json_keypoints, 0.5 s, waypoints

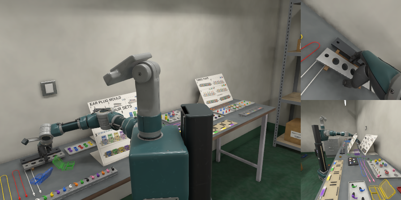R 662 -498 29, 1 0 -100, 61 -79 1, 65, tips 15 7 125, 24 86 126, 6 87 125, -10 40 66, -21 39 60. Base. Camera 52 630 668, -1 -96 -27, -100 2 -5
{"arm": {"points": [661.5, -497.7, 149.0, 636.5, -464.6, 28.7, 688.3, -531.8, 29.4], "thumb": [15.1, 6.7, 124.5], "index": [23.8, 86.3, 125.6], "middle": [6.2, 86.8, 125.4], "ring": [-10.0, 40.3, 66.5], "little": [-21.5, 39.2, 60.1]}, "base": [0.0, 0.0, 0.000]}

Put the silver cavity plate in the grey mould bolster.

{"arm": {"points": [662.1, -497.2, 147.1, 640.2, -468.0, 26.8, 686.2, -527.6, 27.5], "thumb": [15.1, 11.7, 124.5], "index": [23.8, 82.3, 125.6], "middle": [6.2, 81.8, 125.4], "ring": [-10.1, 40.6, 66.2], "little": [-21.2, 39.2, 59.6]}, "base": [0.1, 0.0, 0.000]}
